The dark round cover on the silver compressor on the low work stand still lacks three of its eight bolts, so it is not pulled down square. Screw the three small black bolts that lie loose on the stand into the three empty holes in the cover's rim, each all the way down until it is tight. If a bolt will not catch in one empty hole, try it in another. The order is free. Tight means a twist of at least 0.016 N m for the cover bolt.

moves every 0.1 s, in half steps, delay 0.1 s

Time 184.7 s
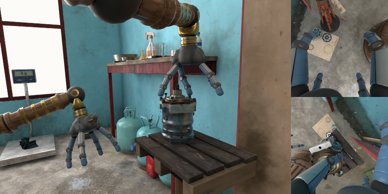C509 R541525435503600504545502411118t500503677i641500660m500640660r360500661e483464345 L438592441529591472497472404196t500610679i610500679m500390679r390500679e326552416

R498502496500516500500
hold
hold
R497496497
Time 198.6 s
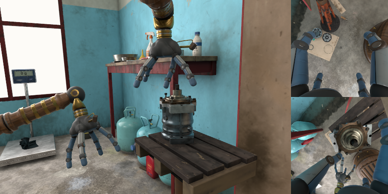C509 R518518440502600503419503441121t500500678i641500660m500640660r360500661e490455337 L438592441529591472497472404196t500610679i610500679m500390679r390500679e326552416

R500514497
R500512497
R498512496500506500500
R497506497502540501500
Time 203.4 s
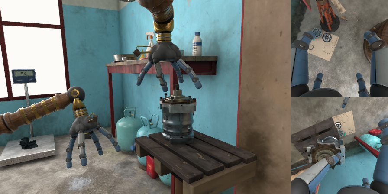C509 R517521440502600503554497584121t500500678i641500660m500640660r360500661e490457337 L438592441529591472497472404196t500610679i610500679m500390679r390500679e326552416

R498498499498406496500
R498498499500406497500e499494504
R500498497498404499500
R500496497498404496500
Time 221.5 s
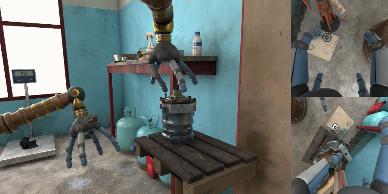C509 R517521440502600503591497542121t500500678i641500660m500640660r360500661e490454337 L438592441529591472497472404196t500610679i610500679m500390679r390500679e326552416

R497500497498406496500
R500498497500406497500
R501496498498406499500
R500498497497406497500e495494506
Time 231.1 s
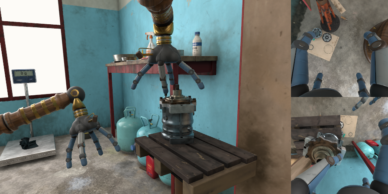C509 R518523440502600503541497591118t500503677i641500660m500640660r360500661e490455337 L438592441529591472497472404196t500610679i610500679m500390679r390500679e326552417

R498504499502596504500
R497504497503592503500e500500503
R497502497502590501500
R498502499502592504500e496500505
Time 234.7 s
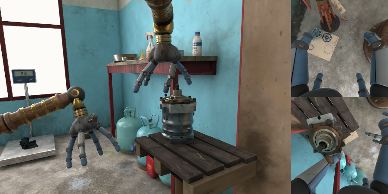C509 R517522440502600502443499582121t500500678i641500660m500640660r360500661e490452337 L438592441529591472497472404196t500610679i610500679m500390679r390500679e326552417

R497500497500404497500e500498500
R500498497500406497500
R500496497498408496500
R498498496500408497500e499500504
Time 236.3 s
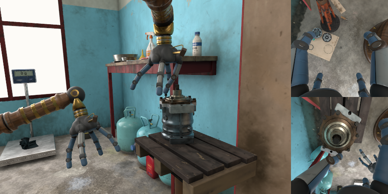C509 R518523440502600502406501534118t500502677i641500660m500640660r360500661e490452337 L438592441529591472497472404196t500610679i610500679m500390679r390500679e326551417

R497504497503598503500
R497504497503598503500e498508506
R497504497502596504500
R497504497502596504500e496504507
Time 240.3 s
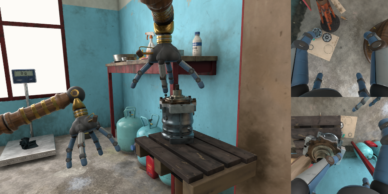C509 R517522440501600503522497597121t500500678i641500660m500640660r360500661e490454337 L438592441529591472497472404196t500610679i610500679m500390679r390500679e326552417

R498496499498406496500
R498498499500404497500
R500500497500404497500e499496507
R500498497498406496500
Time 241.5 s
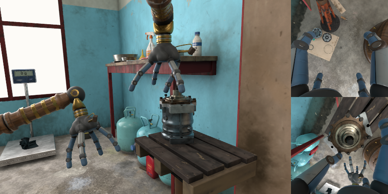C509 R517522440502600503407503462121t500500678i641500660m500640660r360500661e490451337 L438592441529591472497472404196t500610679i610500679m500390679r390500679e326551417

R500508497498464499500e495502506
R498510499500508500500e495504506
R498506499502554501500e496506502
R497506497503584503500
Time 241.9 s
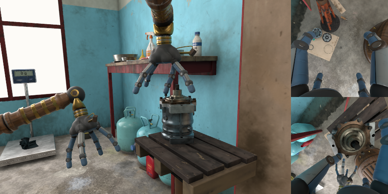C509 R518523440502600502414503449120t500501678i641500660m500640660r360500661e490451337 L438592441529591472497472404196t500610679i610500679m500390679r390500679e326551417

R497506497503594503500
R497504497502594504500e496508505
R500504497502596504500
R500504497500596503500e494506508
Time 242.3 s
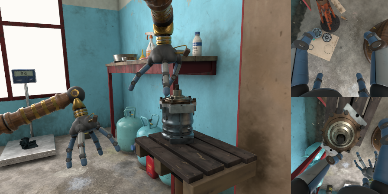C509 R517523440502600503401501516119t500502677i641500660m500640660r360500661e490452337 L438592441529591472497472404196t500610679i610500679m500390679r390500679e326552417

R498504496500596503500
R497504497502598504500e496506505
R497504497503598503500
R497504497503596503500
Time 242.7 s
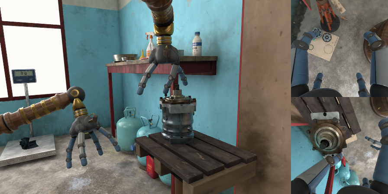C509 R518523440502600503438499578118t500503677i641500660m500640660r360500661e490453337 L438592441529591472497472404196t500610679i610500679m500390679r390500679e326552417

R497504497502596504500e496506505
R497504497502598504500
R497504497500598503500
R497504497502596504500
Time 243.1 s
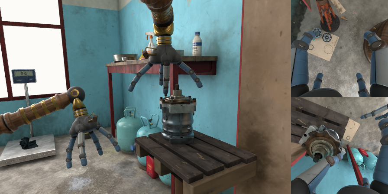C509 R518523440502600503506497600118t500503677i641500660m500640660r360500661e490454337 L438592441529591472497472404196t500610679i610500679m500390679r390500679e326552417

R498504499502596504500e495506503
R500504497503598503500
R498504499502598501500
R500504497502596504500e496506505
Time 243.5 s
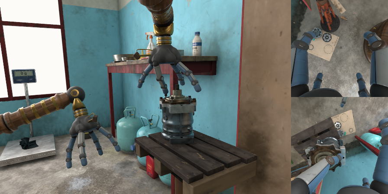C509 R517523440502600503571497570118t500503677i641500660m500640660r360500661e490455337 L438592441529591472497472404196t500610679i610500679m500390679r390500679e326551417

R500504497502596504500
R498502496503598503500e496522505
R497502497503598503500
R497502497502596504500
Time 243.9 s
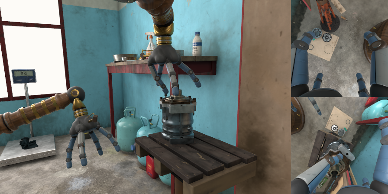C509 R517523440502600503600498505117t500503677i641500660m500640660r360500661e490457337 L438592441529591472497472404196t500610679i610500679m500390679r390500679e326551417

R497502497500596503500
R498504496502598501500
R500502497503598503500
R500502497503594503500
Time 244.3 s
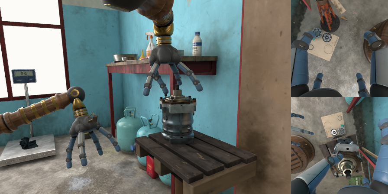C509 R518523440502600503577500437117t500503677i641500660m500640660r360500661e489461338 L438592441529591472497472404196t500610679i610500679m500390679r390500679e326551417

R497504497502564501500e496508507
R497504497500526500500
hold
hold
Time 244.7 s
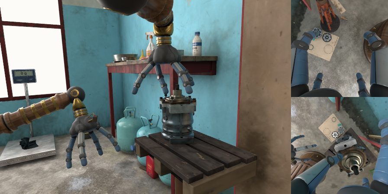C509 R518524440502600503549501413117t500503677i641500660m500640660r360500661e488462338 L438592441529591472497472404196t500610679i610500679m500390679r390500679e326551417

R498496496
R498490496500494500500
R498490499500460500500e502480504
R498494499498424499500e500480506
R500494497498408499500
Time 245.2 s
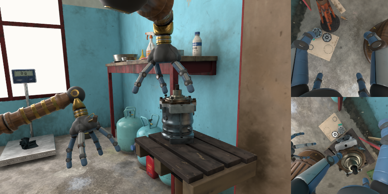C509 R517523440502600503554501416120t500500678i641500660m500640660r360500661e489460337 L438592441529591472497472404196t500610679i610500679m500390679r390500679e326552417

R500498497498404499500e498492506
R500498497500404497500
R500498497500406497500
R497498497500406497500e500492503
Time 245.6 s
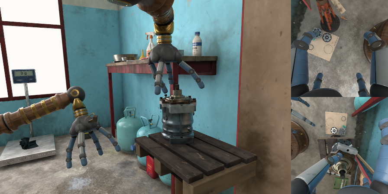C509 R518522440502600503598499479121t500500678i641500660m500640660r360500661e489458337 L438592441529591472497472404196t500610679i610500679m500390679r390500679e326551417

R498498499498406496500
R500496497497404497500
R500498497497404497500e496490507
R498498499500406497500
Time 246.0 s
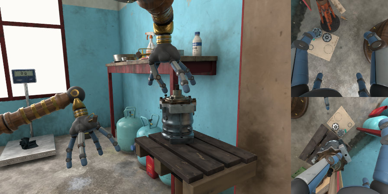C509 R517522440502600502586497550121t500500678i641500660m500640660r360500661e489457337 L438592441529591472497472404196t500610679i610500679m500390679r390500679e326551417

R498498499500406497500
R500498497497406497500e495494506
R500498497497406497500
R498496499498406499500
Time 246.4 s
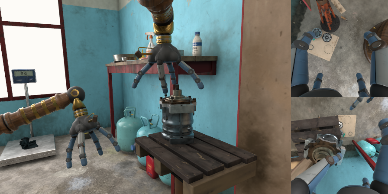C509 R518522440502600502531497595121t500500678i641500660m500640660r360500661e490455337 L438592441529591472497472404196t500610679i610500679m500390679r390500679e326552417

R497498497500404497500e500494503
R500498497500404497500
R500498497498406496500
R498498499498406496500e496498505
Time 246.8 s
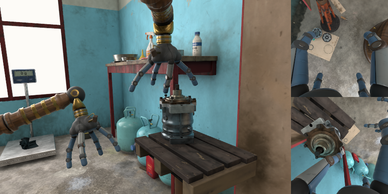C509 R518522440502600503459498591121t500500678i641500660m500640660r360500661e490454337 L438592441529591472497472404196t500610679i610500679m500390679r390500679e326552417

R497498497500406497500
R500498497498406499500e496494505
R500500497497404497500
R500496497498404496500
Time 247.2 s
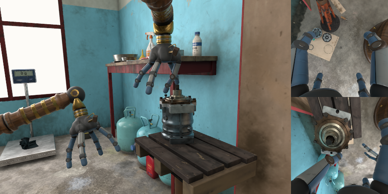C509 R517522440502600503413500549121t500500678i641500660m500640660r360500661e490453337 L438592441529591472497472404196t500610679i610500679m500390679r390500679e326551417

R500498497500406497500e499496504
R500498497500408497500
R498498499500408497500
R498502499500430497500
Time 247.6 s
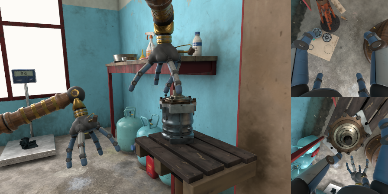C509 R518522440502600503405503469121t500500678i641500660m500640660r360500661e490452337 L438592441529591472497472404196t500610679i610500679m500390679r390500679e326551417

R500508497498468499500
R498510496500514500500e497502503
R498506496502560501500e499500502
R498506496503586503500
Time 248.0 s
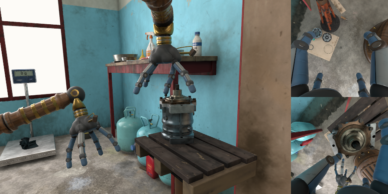C509 R518523440502600502419503442120t500501678i641500660m500640660r360500661e490452337 L438592441529591472497472404196t500610679i610500679m500390679r390500679e326551417

R500506497502594504500
R500504497502598504500
R498504496502598504500e496508507
R497504497500598503500
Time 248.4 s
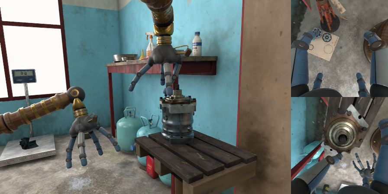C509 R518523440502600503401502510119t500502678i641500660m500640660r360500661e490454337 L438592441529591472497472404196t500610679i610500679m500390679r390500679e326552417

R497504497500598503500e494506508
R497504497503596503500
R498504496503596503500
R498504496502598504500e496506505
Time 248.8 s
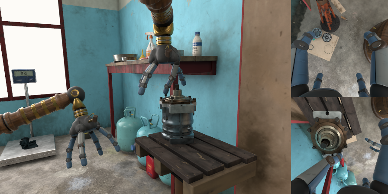C509 R518523440502600502427500568119t500502677i641500660m500640660r360500661e490454337 L438592441529591472497472404196t500610679i610500679m500390679r390500679e326551417

R498504499502598504500
R498504499502596504500
R497504497502596504500e496506507
R497504497502596501500
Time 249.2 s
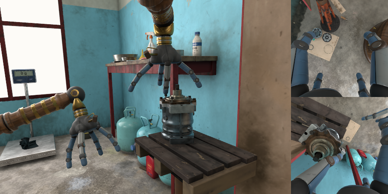C509 R518523440502600503500497600118t500502677i641500660m500640660r360500661e490456337 L438592441529591472497472404196t500610679i610500679m500390679r390500679e326551417

R498504499502594501500e496504505
R498504499502592504500
R498504499502592504500e496500505
R497504497503594503500
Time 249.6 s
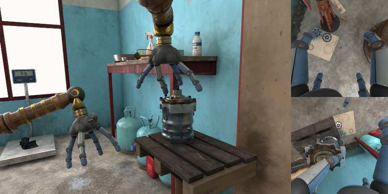C509 R518524440502600502565497576118t500503677i641500660m500640660r360500661e490456337 L438592441529591472497472404196t500610679i610500679m500390679r390500679e326552417

R498502496503596503500
R500502497502596504500
R500502497502598504500e495508506
R497502497502598501500
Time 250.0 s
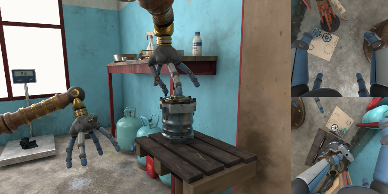C509 R518524440502600503599498514117t500503677i641500660m500640660r360500661e490457337 L438592441529591472497472404196t500610679i610500679m500390679r390500679e326552417

R497502497502596501500
R497504497502596504500e495510506
R500504497503598503500
R500502497503594503500
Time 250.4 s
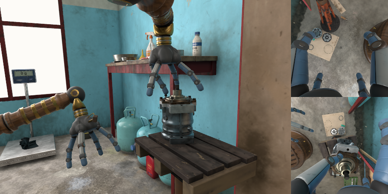C509 R517524440502600503583500444117t500503677i641500660m500640660r360500661e489458337 L438592441529591472497472404196t500610679i610500679m500390679r390500679e326552417

R497502497502564501500e496508505
R497502497500526500500
hold
hold
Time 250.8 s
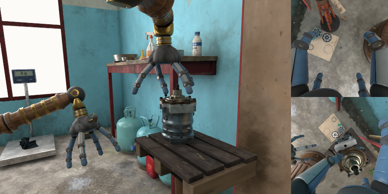C509 R518524440502600503549501413117t500503677i641500660m500640660r360500661e489459337 L438592441529591472497472404196t500610679i610500679m500390679r390500679e326552417

R500496497
R500490497500494500500e499488504
R497490497500460500500e502480501
R497492497498424499500e499484504
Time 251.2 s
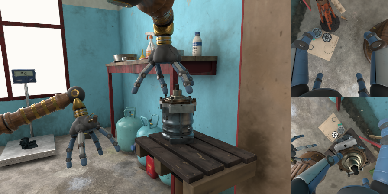C509 R518523440502600503550501414120t500500678i641500660m500640660r360500661e489458337 L438592441529591472497472404196t500610679i610500679m500390679r390500679e326552417

R500496497498408499500e496494507
R500498497500404497500
R500498497500404497500e499496504
R498498499500406497500
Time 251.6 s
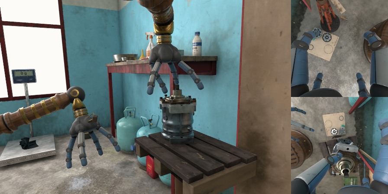C509 R517522440502600503592499462120t500500678i641500660m500640660r360500661e490456337 L438592441529591472497472404196t500610679i610500679m500390679r390500679e326552417

R500498497497406497500
R500498497497404497500e495492506
R498498499500404497500
R500496497500406497500
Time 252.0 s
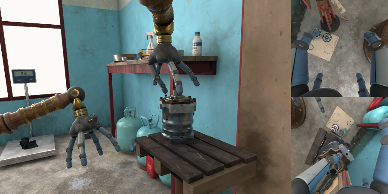C509 R517523440502600502594498534121t500500678i641500660m500640660r360500661e490454337 L438592441529591472497472404196t500610679i610500679m500390679r390500679e326552417

R500500497497406497500e495492506
R500498497497406497500
R498498499500406497500
R498498499500406497500
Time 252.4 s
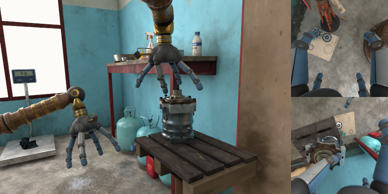C509 R518522440502600502548497588121t500500678i641500660m500640660r360500661e490453337 L438592441529591472497472404196t500610679i610500679m500390679r390500679e326552417

R500498497498404496500e497494510
R498498499498404496500
R498498499500406497500
R498498496498406499500e498496506
